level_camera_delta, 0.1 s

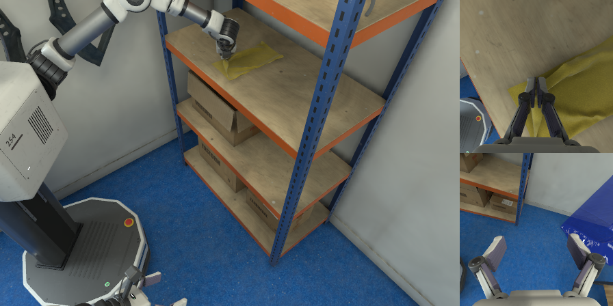R -134 830 243, 70 52 49, 69 -30 -66, 96. L -16 778 1143, -6 82 58, 99 0 11, 2. Camera 1763, 1 78 63, 100 -1 0

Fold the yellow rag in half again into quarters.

R500500500500500500500 L500501500500500500498
